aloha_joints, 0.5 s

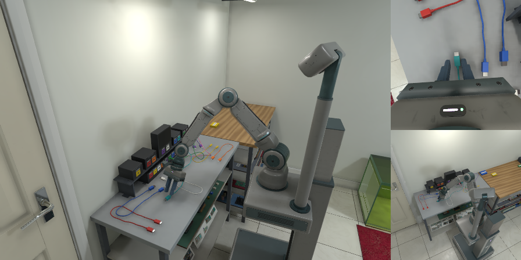R joints 11 42 37 111 0 18 -56, 547 248 45, 14 45 -88, 95 -32 -1, 26. Torso joints 473. Base. Camera 65 1116 848, 33 -85 -42, -93 -36 0
[0.186, 0.726, 0.647, 1.930, 0.002, 0.310, -0.975, 0.23, 0.473, 0.000, 0.000, 0.000]

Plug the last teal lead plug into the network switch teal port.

[0.202, 0.766, 0.660, 1.926, -0.006, 0.283, -0.998, 0.23, 0.473, 0.000, 0.000, 0.000]
